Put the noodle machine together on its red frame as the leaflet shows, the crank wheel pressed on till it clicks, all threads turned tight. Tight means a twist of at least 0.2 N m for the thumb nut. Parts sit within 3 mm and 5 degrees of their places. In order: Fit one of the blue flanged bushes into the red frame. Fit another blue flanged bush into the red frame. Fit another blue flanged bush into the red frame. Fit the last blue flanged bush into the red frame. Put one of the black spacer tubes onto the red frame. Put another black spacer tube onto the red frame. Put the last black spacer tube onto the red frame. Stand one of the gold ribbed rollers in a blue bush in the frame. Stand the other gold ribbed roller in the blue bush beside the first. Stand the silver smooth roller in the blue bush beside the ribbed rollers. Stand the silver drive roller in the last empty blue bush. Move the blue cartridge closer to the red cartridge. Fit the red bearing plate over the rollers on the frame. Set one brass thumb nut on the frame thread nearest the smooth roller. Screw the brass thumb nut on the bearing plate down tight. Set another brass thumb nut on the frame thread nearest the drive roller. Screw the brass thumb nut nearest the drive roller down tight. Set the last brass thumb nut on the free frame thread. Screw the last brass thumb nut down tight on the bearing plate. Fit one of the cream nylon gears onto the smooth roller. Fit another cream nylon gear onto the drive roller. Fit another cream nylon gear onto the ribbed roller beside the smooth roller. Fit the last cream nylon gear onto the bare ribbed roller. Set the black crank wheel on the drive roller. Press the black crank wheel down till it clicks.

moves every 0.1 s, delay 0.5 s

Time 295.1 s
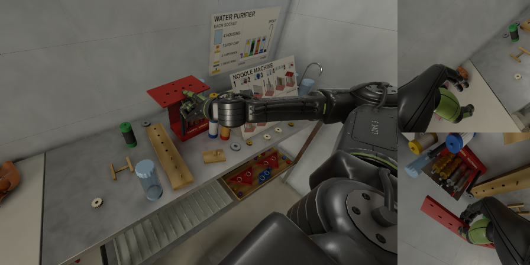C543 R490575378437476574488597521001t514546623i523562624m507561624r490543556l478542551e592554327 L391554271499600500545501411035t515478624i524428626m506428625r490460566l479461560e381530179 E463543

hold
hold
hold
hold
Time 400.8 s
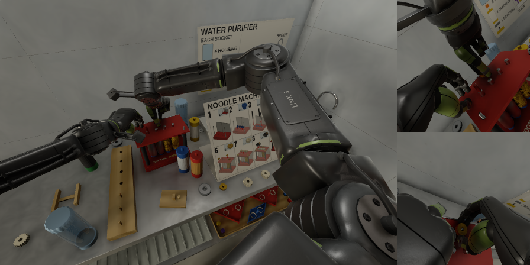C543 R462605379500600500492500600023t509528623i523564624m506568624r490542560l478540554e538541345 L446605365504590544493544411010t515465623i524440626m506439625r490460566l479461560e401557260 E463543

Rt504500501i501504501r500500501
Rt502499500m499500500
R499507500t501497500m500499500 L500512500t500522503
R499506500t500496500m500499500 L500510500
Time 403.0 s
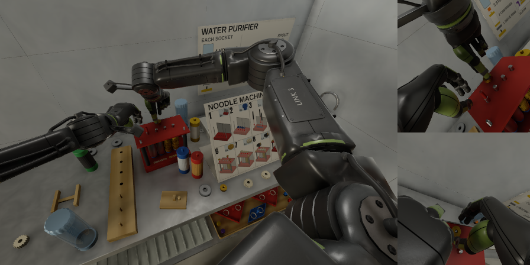C544 R462599378500600500493500600035t515522625i524572626m507571625r490540566l478539559e540538343 L447600364504590543493543410013t515467624i524440626m506439625r490460566l479461560e401551258 E463543

L485459472494491500500e491463481
L477467462494491499500i500498500e486467474
L473478456494490499500
L471485453494490500500
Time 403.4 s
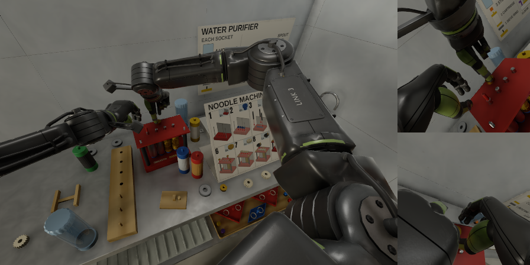C544 R462599378500600499493501600035t515522625i524572626m507571625r490540566l478539559e540538343 L446594363503591541496542409020t515471624i524436626m506436625r490460566l479461560e401549258 E463543

L471488453494491500500
L471488453493491499500e484486464
L472489453493490499500e486485462
L472489453493490500500e487489462
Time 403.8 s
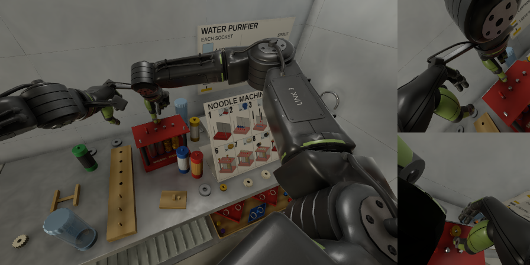C544 R462598378500600500493501600035t515522625i524572626m507571625r490540566l478539559e540537343 L438579351499594534509534406035t515478624i524428626m506428625r490460566l479461560e397533251 E463543

L471489453493491500500e488493461
L470488453494491500500e490494459
L470489452494490499500e492496459
L471489452493490499500
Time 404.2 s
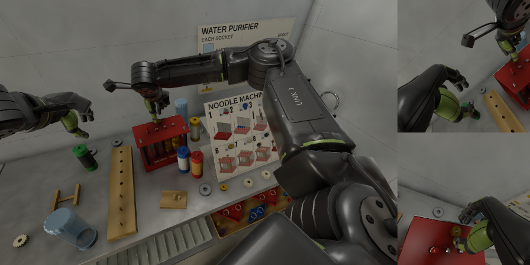C543 R462598378500600500493501600035t515522625i524572626m507571625r490540566l478539559e540538344 L426573331495597525522526406036t515478624i524428626m506428625r490460566l479461560e389527235 E463543

L471489453493490500500
L471488454493490500500
L471488454493491500500
L471488453494491500500e500508461
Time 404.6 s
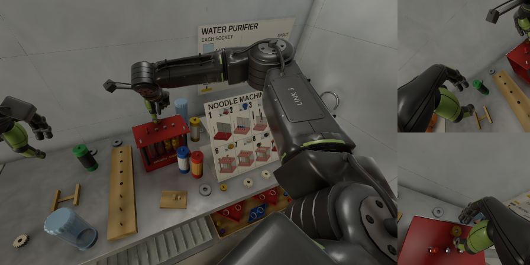C543 R462598378500600500493500600035t515522625i524572626m507571625r490540566l478539559e540538344 L414569311493598516536517408036t515478624i524428626m506428625r490460566l479461560e384523218 E463543

L472491454494490499500e502508463
L478503464494491499500
R501496499 L485514476495493500500
R501485500500498500500 L492513489
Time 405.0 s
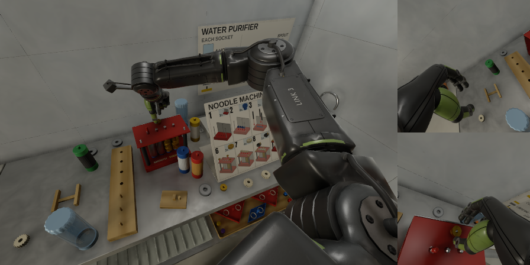C543 R462598378500600500493500600035t515522625i524572626m507571625r490540566l478539559e540538344 L402565291492600506549509413036t515478624i524428626m506428625r490460566l479461560e382524200 E463543

R502471500500496500500e505486497
R507459495501491500500e514483496
R512455489501486500500e523483495
R520458482500484500500e532486494
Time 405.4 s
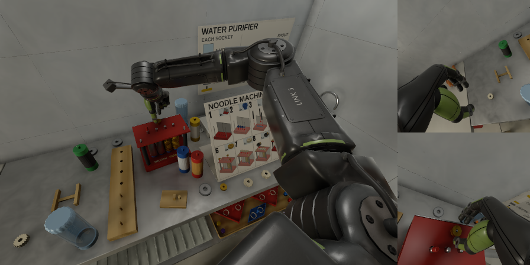C543 R462598378500600500493500600035t515522625i524572626m507571625r490540566l478539559e540538344 L391564274493600497560501420036t515478624i524428626m506428625r490460566l479461560e382528185 E463543

R526462477500483500500
R530468474500483500500
R531470473500483500500
R531471472499483500500
